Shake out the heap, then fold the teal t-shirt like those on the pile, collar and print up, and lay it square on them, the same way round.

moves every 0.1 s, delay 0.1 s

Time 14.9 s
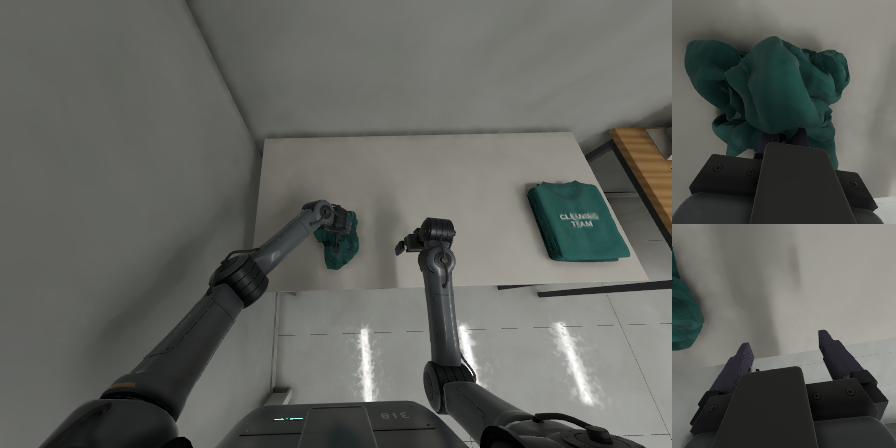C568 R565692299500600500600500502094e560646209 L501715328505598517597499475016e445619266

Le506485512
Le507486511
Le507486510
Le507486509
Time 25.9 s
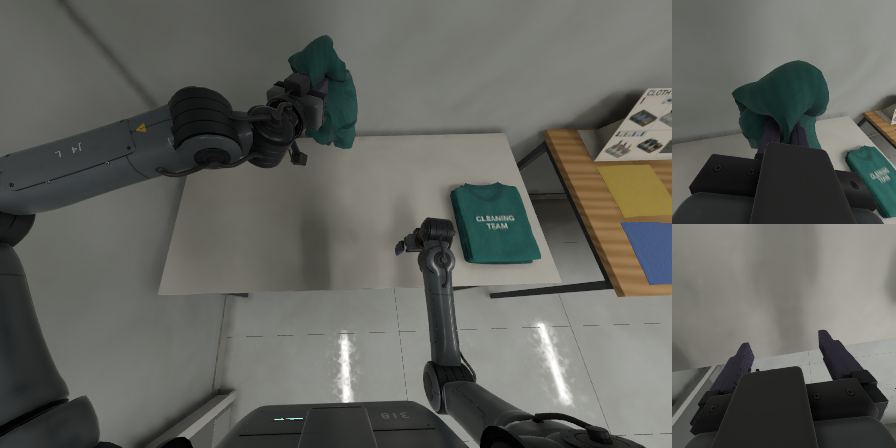C568 R565692299500600500600500502094e560646209 L488573361534524591594501465015e389549275

L481450503515497494500e487486487
L484461501511497495500e491489490
L489474500508498497500
L495487500
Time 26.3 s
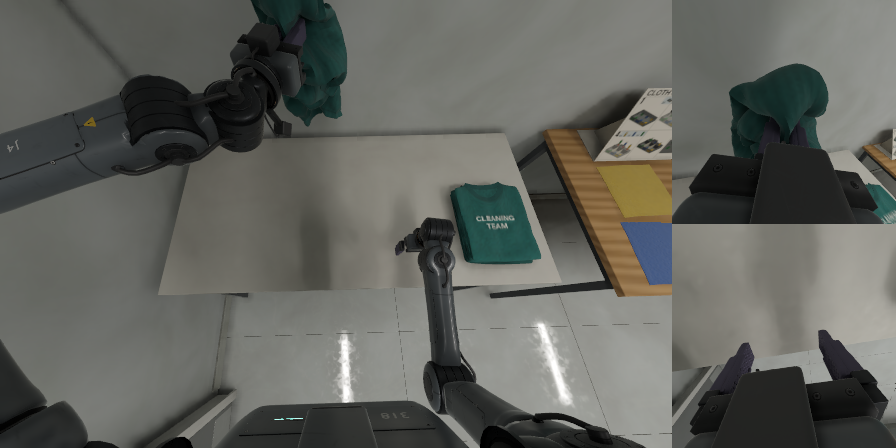C568 R565692299500600500600500502094e560646209 L480551363530501595595500470015e383542270

L498496500502499499500
hold
hold
hold
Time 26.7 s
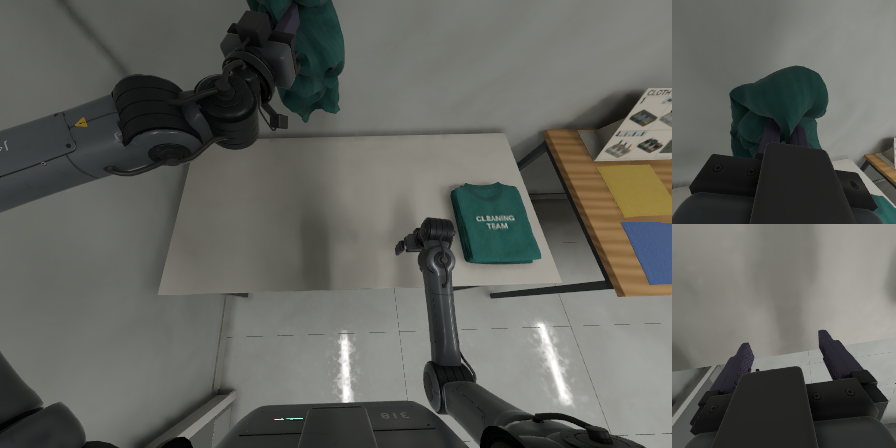C568 R565692299500600500600500502094e560646209 L479548363529496596596500471015e383542269

hold
hold
hold
hold
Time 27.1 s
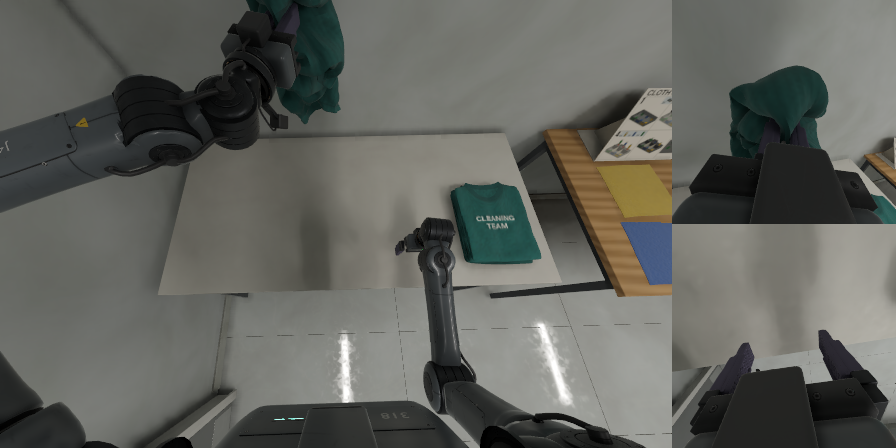C568 R565692299500600500600500502094e560646209 L479548363529496596596500471015e383542269

hold
hold
hold
hold
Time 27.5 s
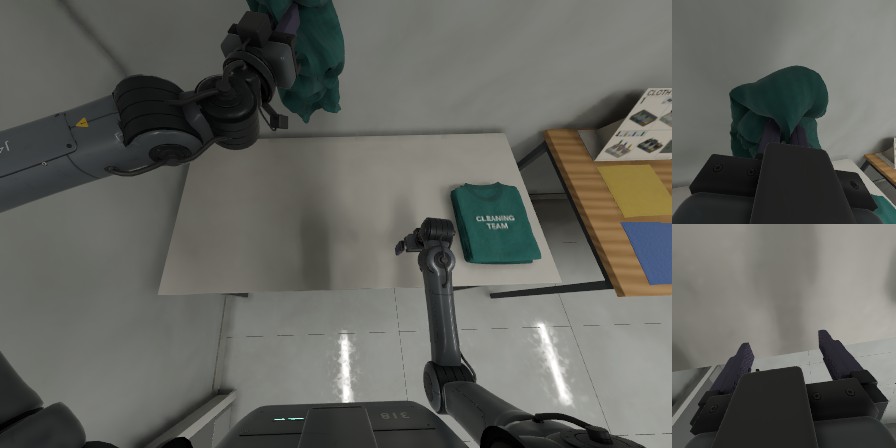C568 R565692299500600500600500502094e560646209 L479548363529496596596500471015e383542269

hold
hold
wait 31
Re494500500
Re490500501
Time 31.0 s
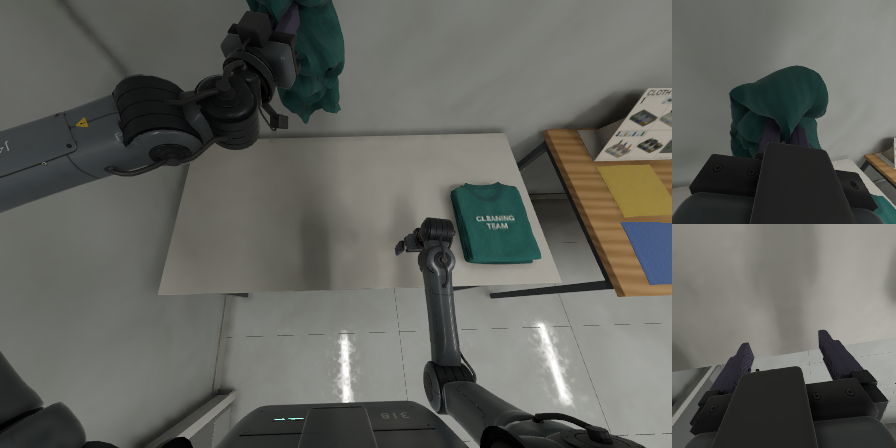C568 R565692299500600500600500502094e560646209 L479548363529496596596500471015e383542269

hold
R500499501501500500500e492500500 L500491500
R500498502504500500500 L500465500e502486497
R499496503508499501500 L500461500
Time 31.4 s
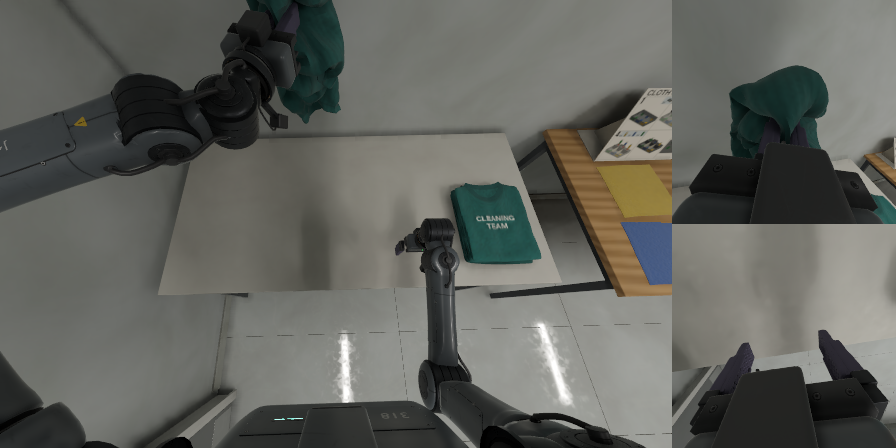C568 R565692300500600501600500502094e556646210 L479546363529496596596500471015e383542269

R499495504510499501500 L500513500
R499494503510499501500 L501570500e497526506
R499494503510499501500 L500580499e501525508
R497494505510499500500 L499514499e498503500
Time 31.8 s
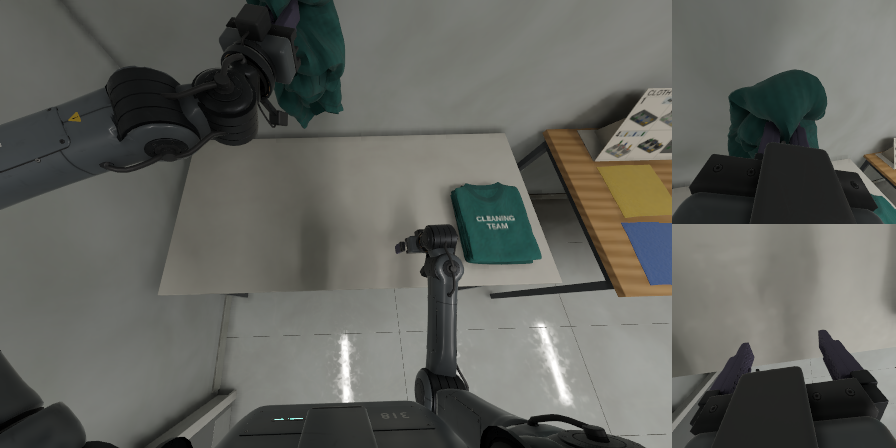C568 R565690301499599514600501503094e554646204 L479551363529497596596500471015e383544270

R496494506510499500500 L500442501e498481493
R496494506510499501500 L500408501e502468492
R497494505510499501500 L498456500
R497494504510499501500 L499532499e498511502
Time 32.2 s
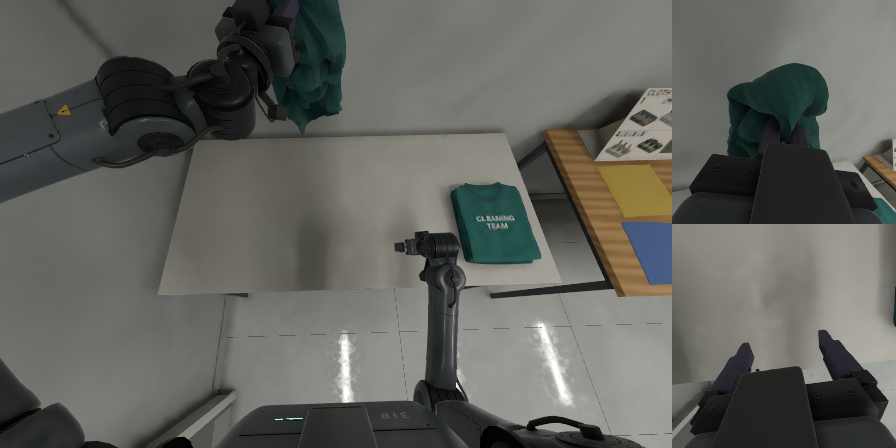C568 R563687303498596529600501505094e552645199 L479538363529496596596500471015e383539268

R497494503510499501500 L501584500e497530507
R496494504510498500500 L500572499e499525507
R495494506510499500500e502498487 L499500500e499501499
R495494506510499501500e502497487 L500433501e499478493
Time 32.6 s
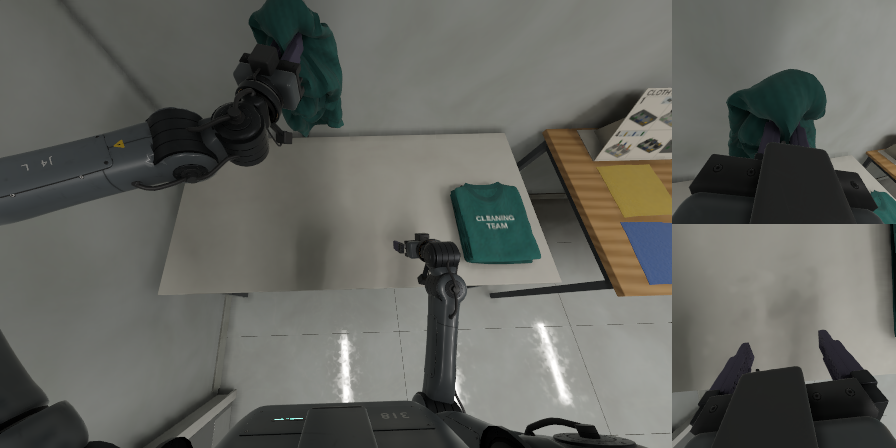C568 R562684305496590543600501507094e550644193 L479560363529496596596500471015e383546271

R494493506511499501500e500497487 L499411501e503469493
R495494505510499501500e499498487 L499472500e501490497
R495494504510499501500 L500547499e497517503
R496494504510499501500 L501589500e498532508
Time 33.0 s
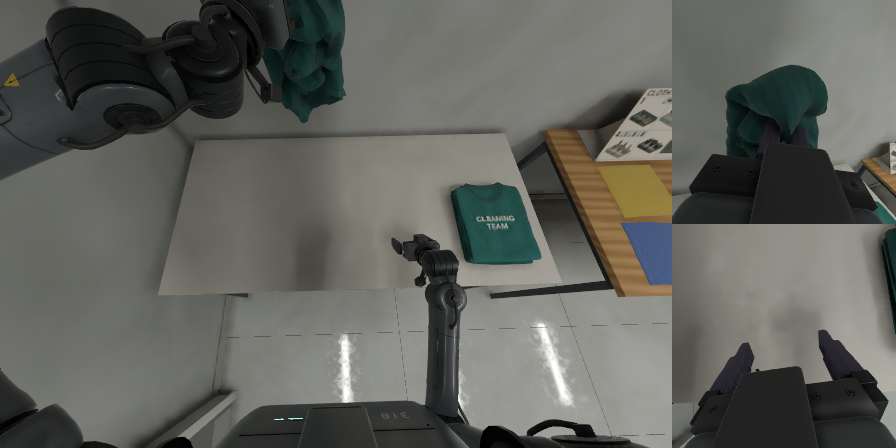C568 R559682307495583556600501508094e550643187 L479536363529497596596500471015e383538268

R495494504510498501500 L499559499
R494494505509497501500 L499483500e498494497
R493493506509497502500 L500424501e499473492
R493494506508496502500 L499419501e503472494
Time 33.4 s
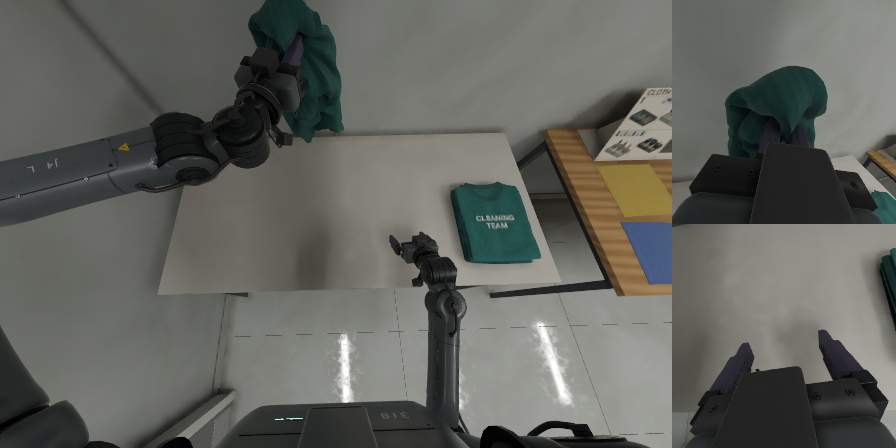C568 R557679309492573567599500511094e549642183 L479554363529496596596500471015e383544270

R493495504508495502500 L499487500e500497499
R493494504507494503500 L501558499e497521504
R492494503506493503500 L501592499e498531508
R489493506508492503500 L499548499
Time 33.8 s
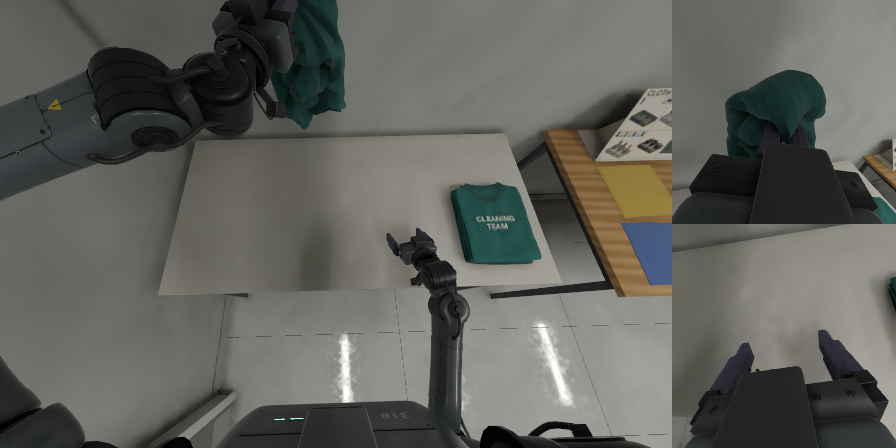C568 R554676311484565575598502519094e550642182 L479547363529497596596500471015e383542269

R485492508510490504500 L499478500
R481490509511488505500 L499451501e497485494
R480490509511488506500 L499474500
R480491508511488506500 L500495499
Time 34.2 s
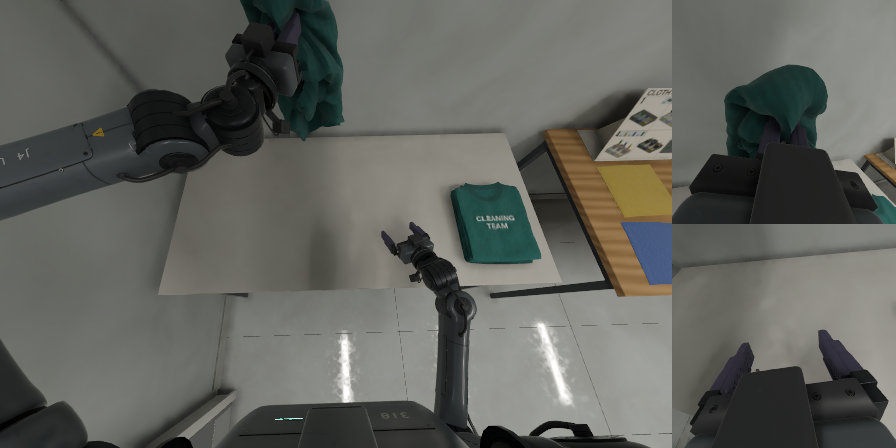C568 R548673315470552580594504533094e554642184 L479549363529496596596500471015e382544269

R479490508511488505500 L500500500
R477490509511488505500
R476490509512488505500
R477491508511489505500
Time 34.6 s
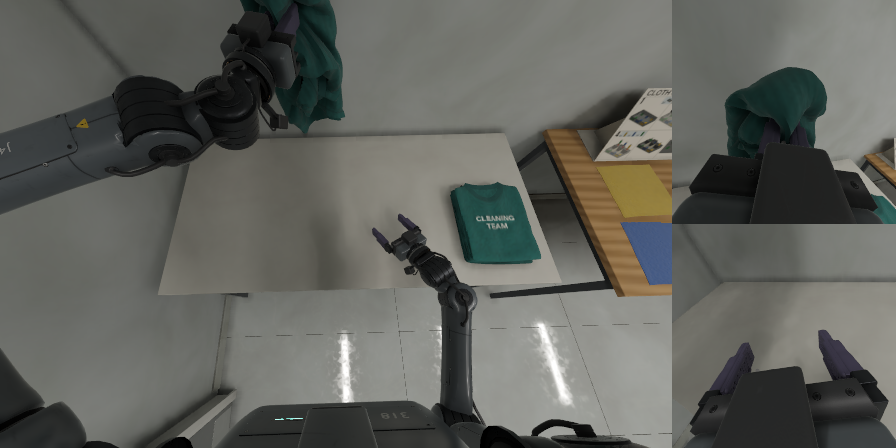C568 R538668318451536580586504551094e559644189 L479548363529496596596500471015e382543269

R479492507510490504500
R483494506508492504500
R488495504505494503500
R493497503503497501500
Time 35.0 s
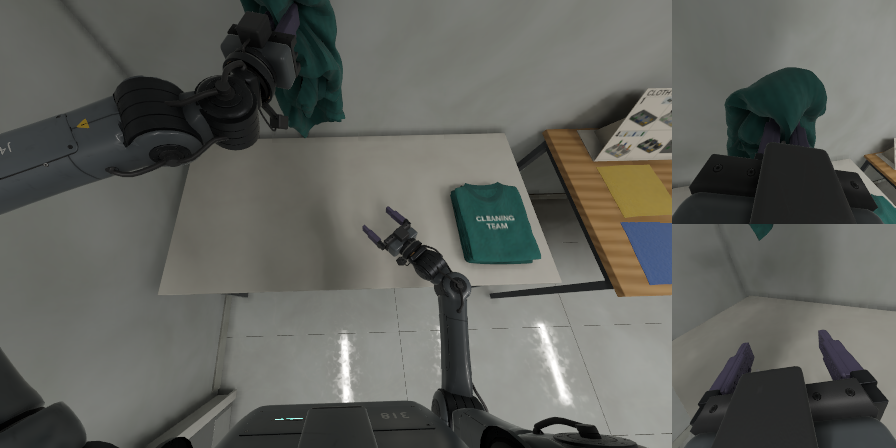C568 R529665322438520576578501563094e562645195 L479548363529496596596500471015e382543269

R497499501501499500500
hold
hold
hold
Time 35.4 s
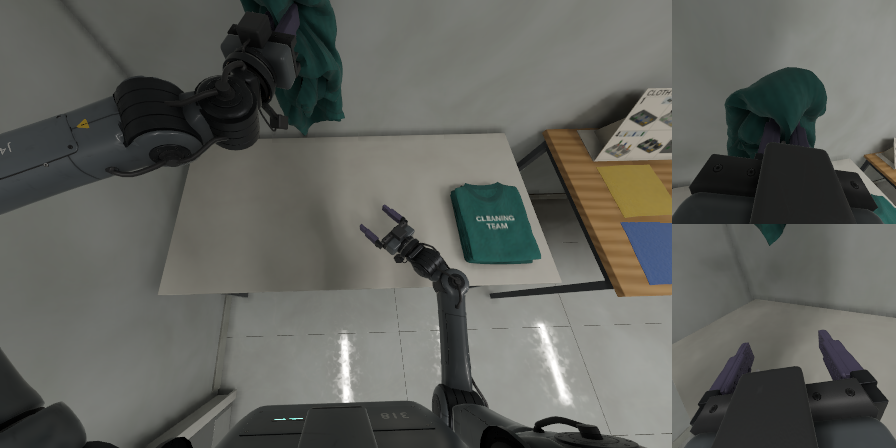C568 R527664322436518574576500565094e563645197 L479548363529496596596500471015e382543269

hold
hold
hold
hold
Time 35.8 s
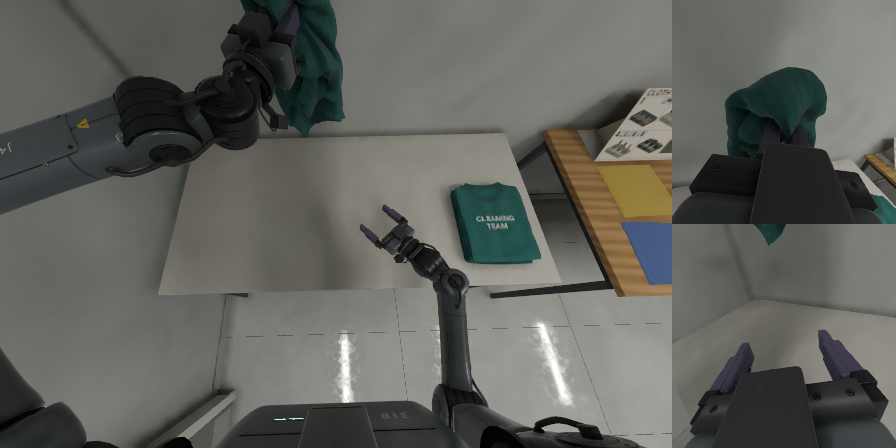C568 R527664322436518574576500565094e563645197 L479548363529496596596500471015e382543269

hold
hold
hold
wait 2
R497497503502499502500 L501499496500501500500
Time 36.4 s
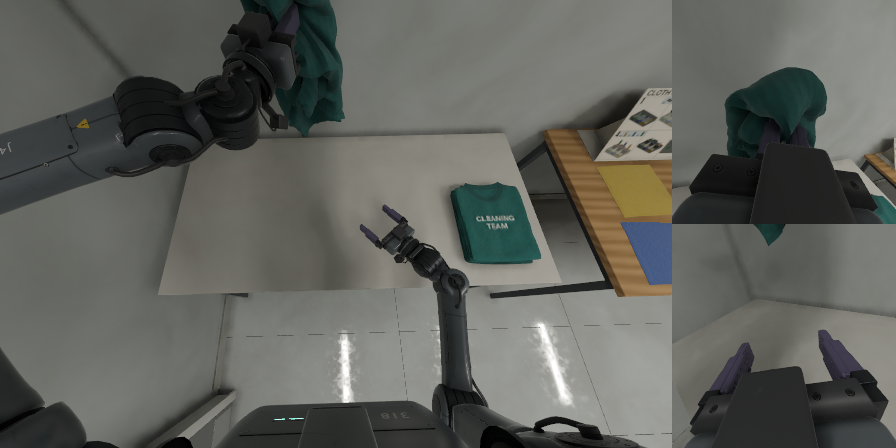C568 R527664322436518574576500565094e563645197 L479548363529496596596500471015e382543269

R493493506503498503500 L502499492500503500500
R488489509504497505500e495502513 L503499488500505500500
R485487510506496507500e494502517 L503500485500506500500
R484485511506495507500 L503499484501506500500
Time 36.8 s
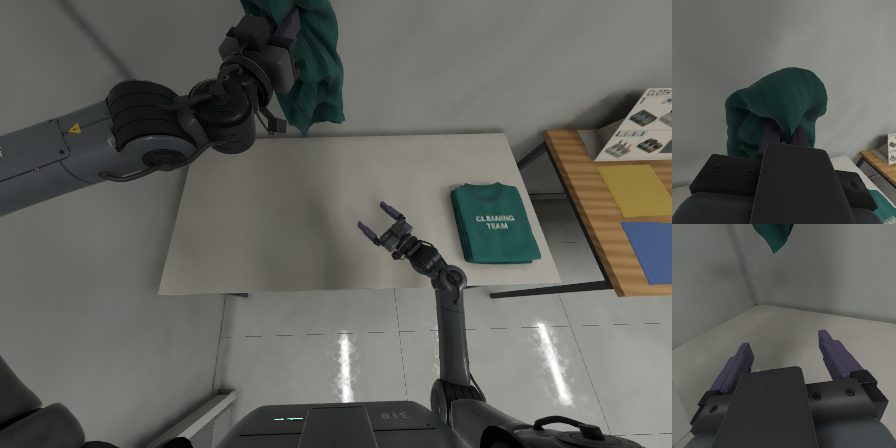C568 R524661324433512573574501568094e562645200 L479548360533497594594500467015e380543267

R484485511506495507500 L504499484501506500500
R484485512507496507500 L503500483500506500500
R483485511507496508500 L503500483500507500500e491499490
R484485511506496508500 L503499484500506500500
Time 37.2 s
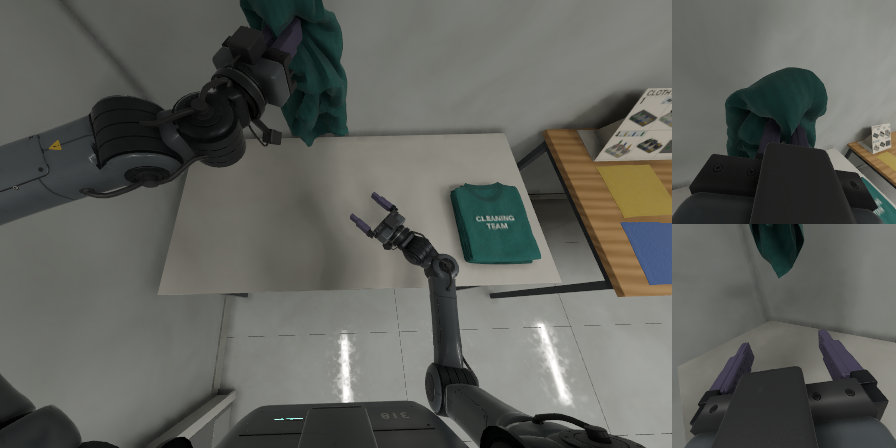C568 R517655330427497569569501573094e560646209 L481548352541497591591500459014e376544264

R485485511506495507500 L504499483500506500500
R484485511506495507500 L504500483500506500500
R484485511506496507500 L503500483501507500500
R485485511506496507500 L503499483501507500500
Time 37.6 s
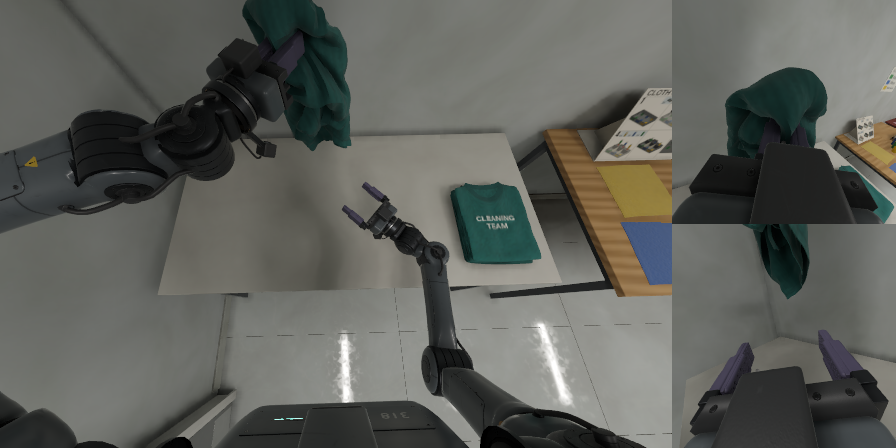C568 R510648334424482562563502577094e560645218 L482548345549497587587500451014e372544260

R485486510506496507500 L503499484500506500500
R486487510506496507500 L504499485500506500500
R487488509505496506500 L503499486500505499500
R491491507504497504500 L502499490500504499500e496498494
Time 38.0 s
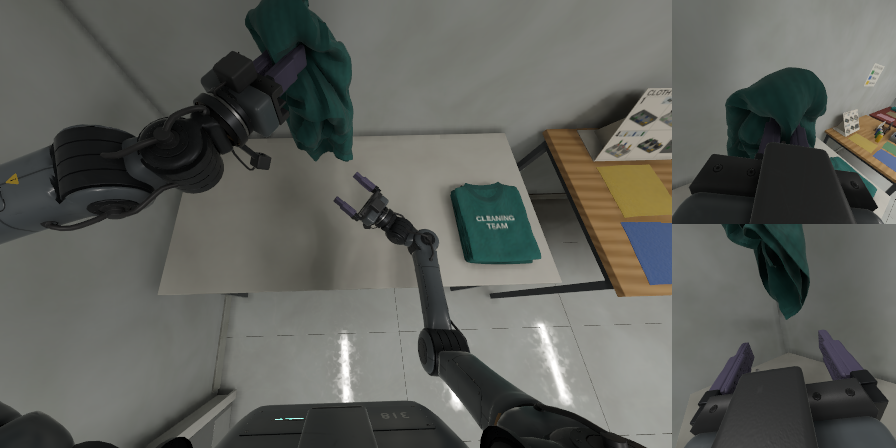C568 R504642339423468555558501581094e558643228 L483548337557497582582500443014e369546256

R495494504503498502500 L502500493500503500500
R497497502501499501500
hold
hold
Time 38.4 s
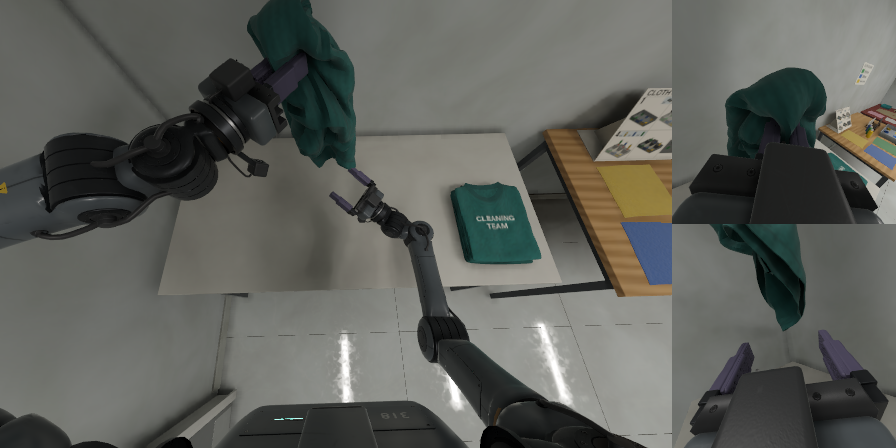C568 R501639341423463551555500583094e559641234 L484547334560497580580500440014e368545254

hold
hold
hold
hold
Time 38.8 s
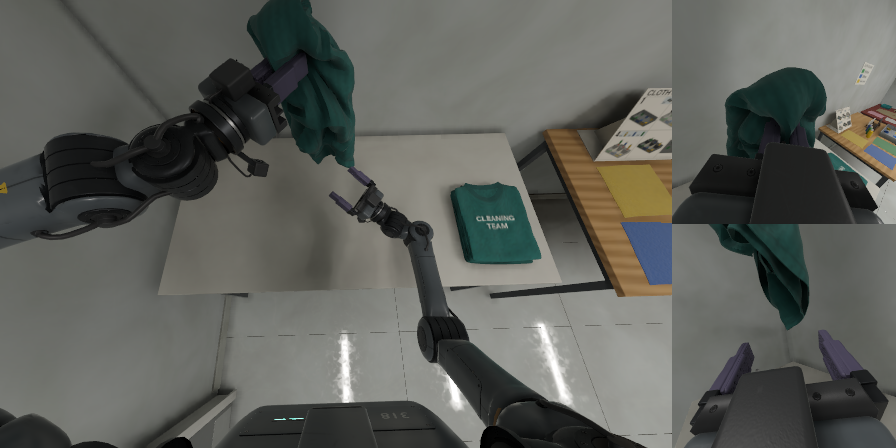C568 R501639341423463551556500583094e558641234 L484548334560497580580500440014e368545254

hold
hold
hold
hold
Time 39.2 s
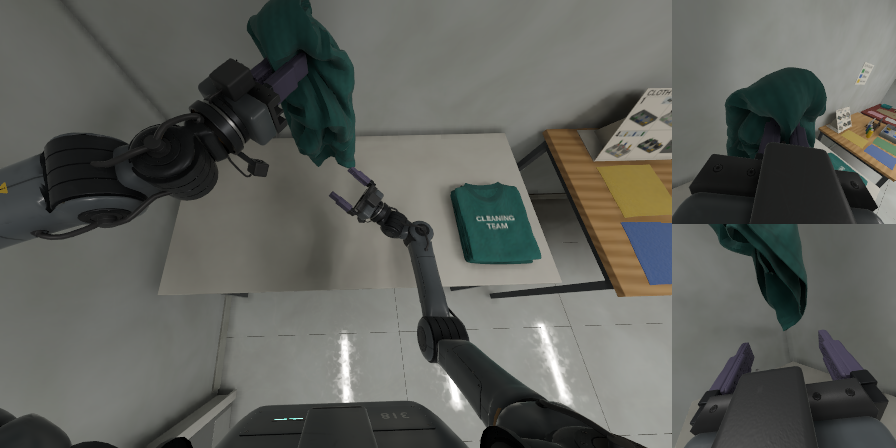C568 R501639341423463552556500583094e558641234 L484548334560497580580500440014e368545254

hold
hold
hold
hold
hold
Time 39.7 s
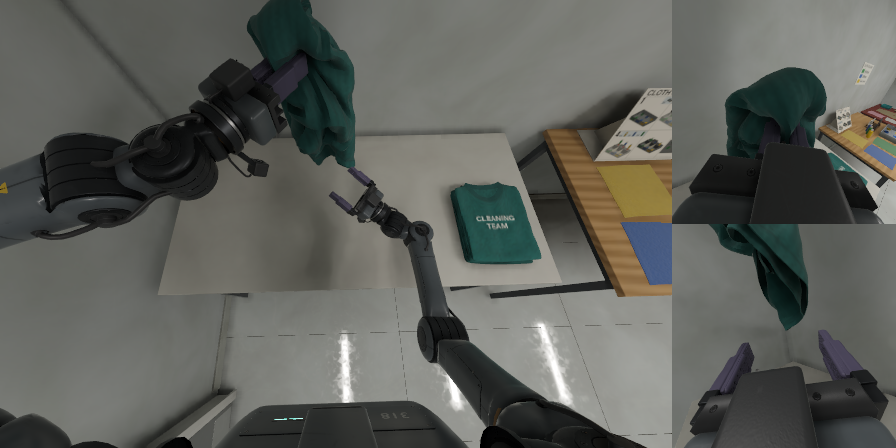C568 R501639341423463552556500583094e558641234 L484548334560497580580500440014e368545254

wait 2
R496498503
R491495507
R485492512
R482490515
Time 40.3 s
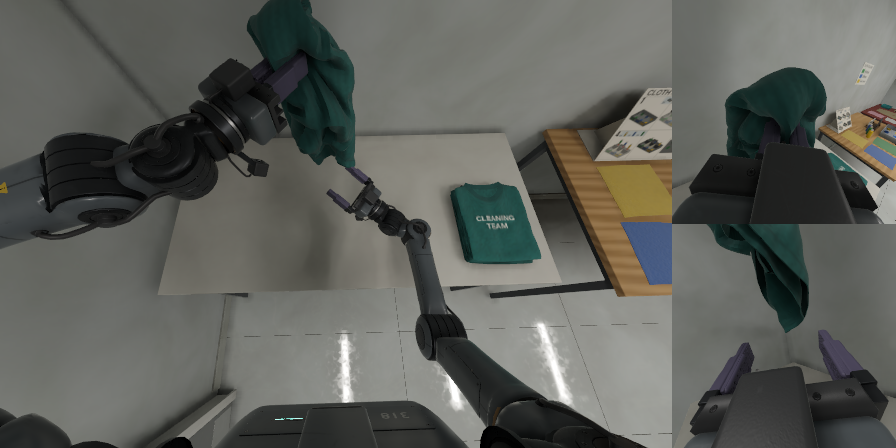C568 R498638343423463551556500583094e557641235 L484548334560497580580500440014e368545254

R480490516
R480489516
R480489516
R481490516
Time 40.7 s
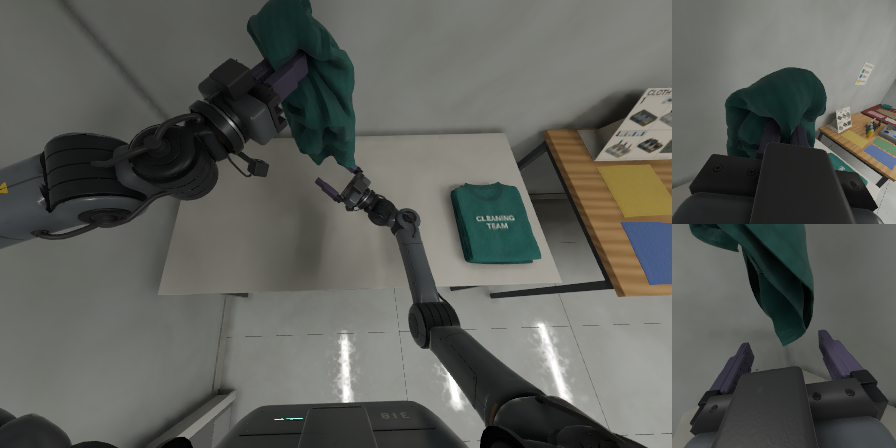C568 R490633351423463551556500583094e553638242 L484548334560497580580500440014e368545254

R482491515
R485491513
R489493509
R492496506
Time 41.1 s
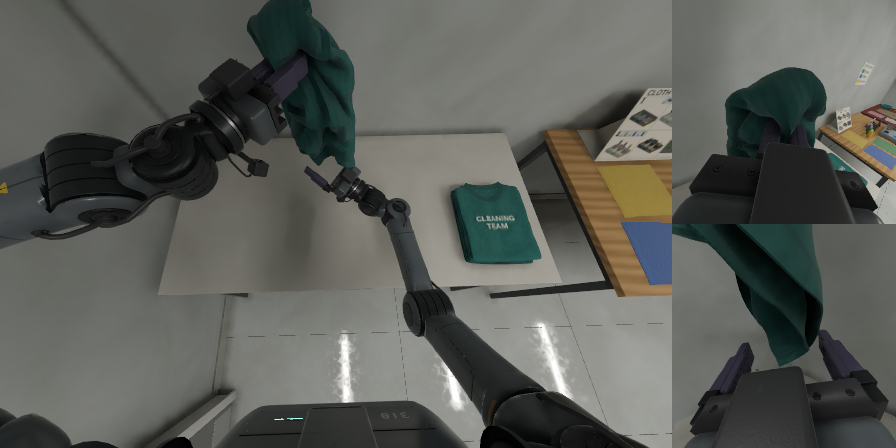C568 R482629357423462551555500583094e550634249 L484548334560497580580500440014e368545254

R496498503
hold
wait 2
R500500501500500500484
R499500501500500500469
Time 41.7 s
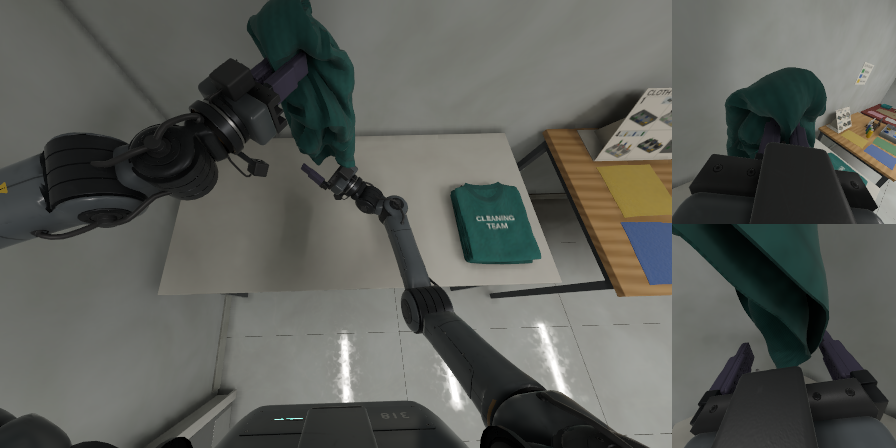C568 R481628358423463552556500583094e549633251 L484548334560497580580500440014e368545254

R499499501
R499499500500500500460
R499499500500500500460
R499499501500500500460
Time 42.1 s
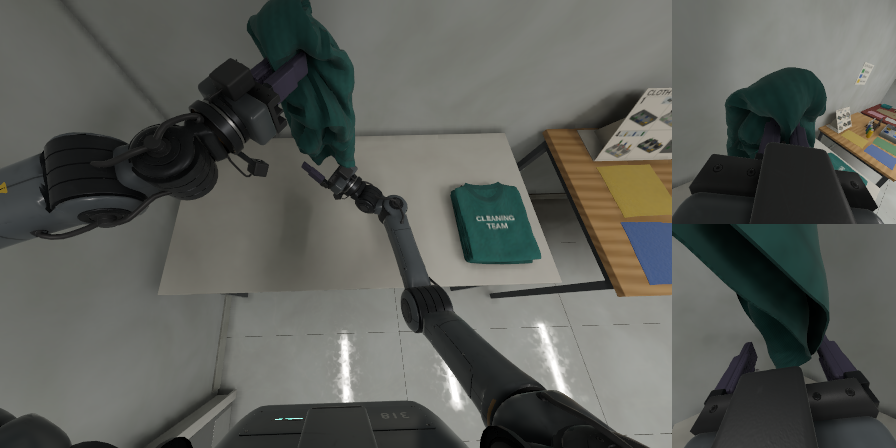C568 R480628358423463551556500583077e548633251 L484548334560497580580500440014e368545254

R499499501500500500469
R500499501500500500467
hold
R500499501500500500490
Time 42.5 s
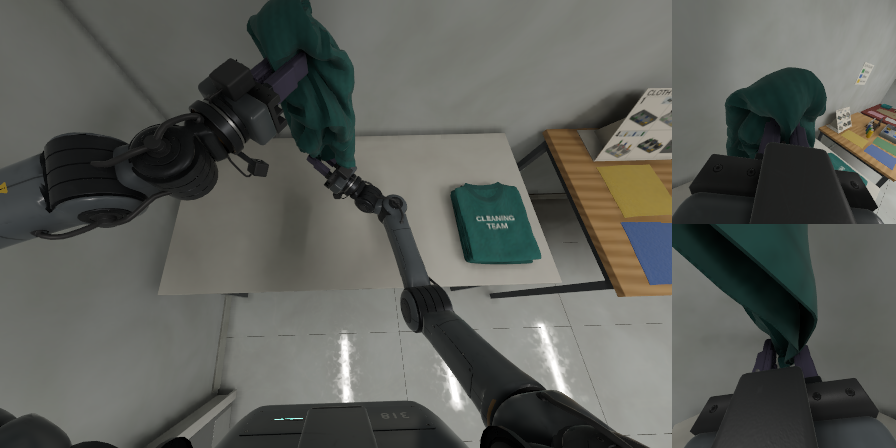C568 R480628358423463551556500583019e548633251 L484548334560497580580500440014e368545254

R499499501500500500492
R499499500500500500495
R499500500
hold
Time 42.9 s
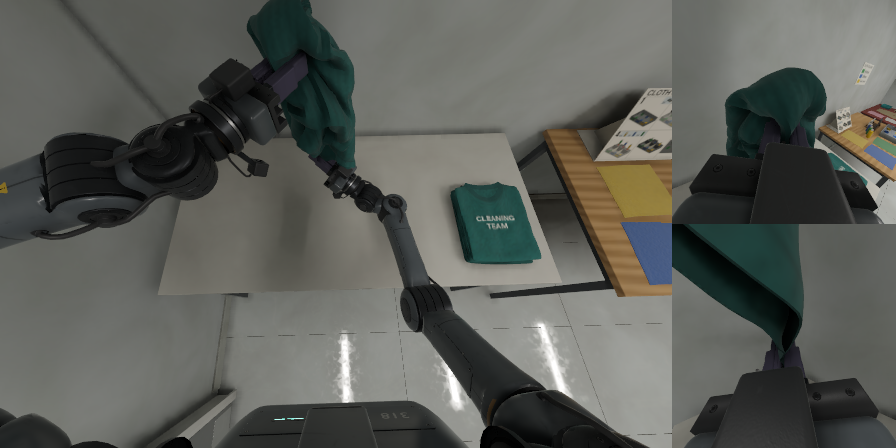C568 R480627359423463551556500583007e548632251 L484548334560497580580500440014e368545254

hold
hold
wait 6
R508497500499501499500 L498501499
R517494500498502498500 L496504499499500501500
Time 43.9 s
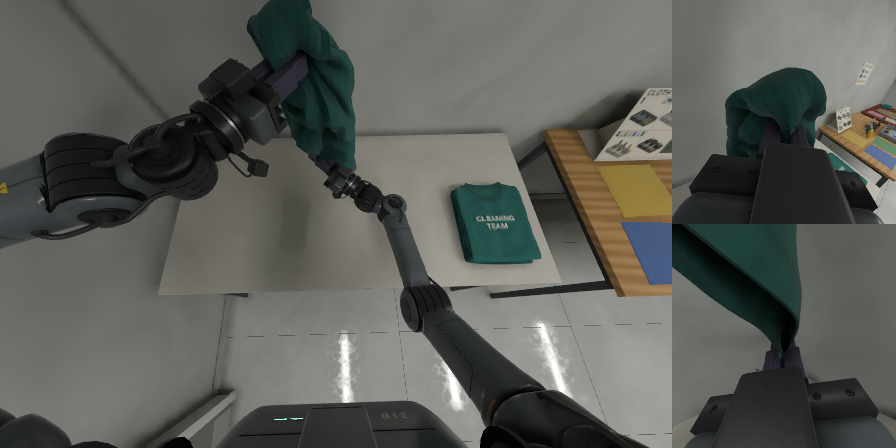C568 R480627359423463552556500583007e548632251 L484548334560497580580500440014e368545254

R526491499497503496500e503509484 L495507498497500502500
R532487500496504495500 L494508498496500503500
R534485500496505494500 L493509498496500503500
R535484500496505494500 L492510497496500503500
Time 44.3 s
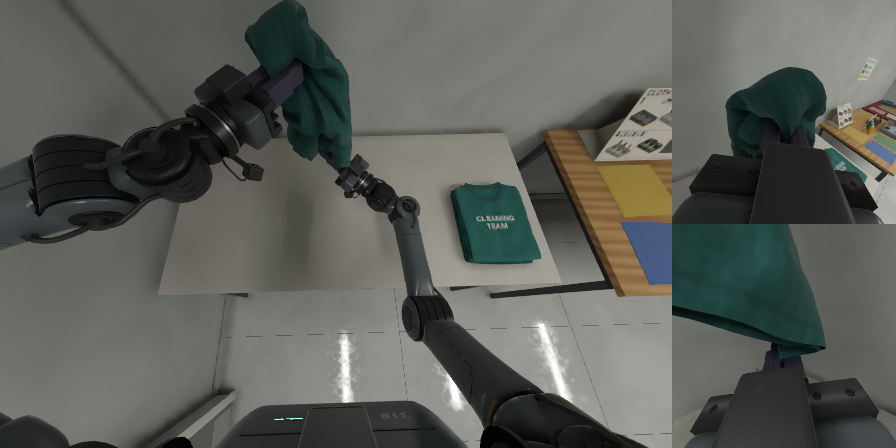C568 R490623358423470556559501581007e550636245 L482550333560502580580500440014e366545252

R534482500496504495500 L493510497496500503500
R532481500496504494500 L494510498496500503500
R531479500495505494500 L494510498495500504500
R531477500495505494500 L493511497495500504500
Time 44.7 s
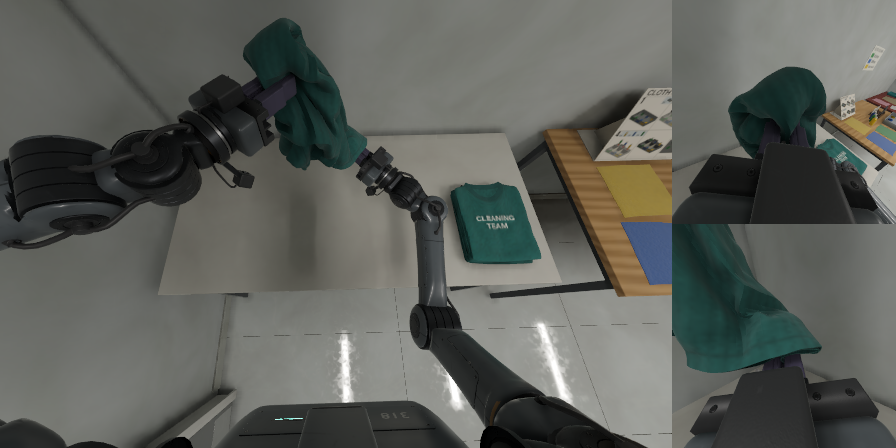C568 R505616358425480563564500576007e555639240 L479555332560509580580500440014e365545249

R529475500496505495500 L494511497495500504500
R527473500497506496500e508498503 L495512498495501504500
R525472500497506497500e506498505 L495512498495501504500
R524471500498506498500e508497507 L495512498494500504500
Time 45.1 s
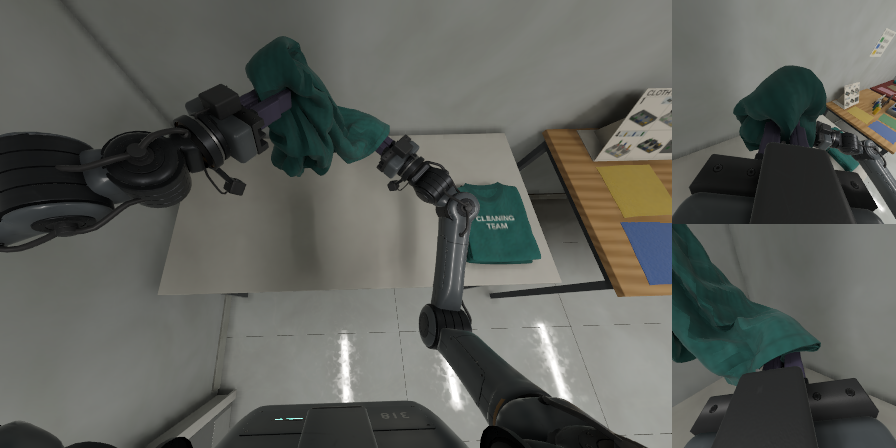C568 R518605358429491570571500571007e560639240 L476560331559519578580500440014e364544247

R524469500498505498500e509496509 L495512498494500504500
R522468500498505498500 L496512498494500505500
R520467500498505499500 L496512498494500505500
R520466500498505499500 L496511498495500504500
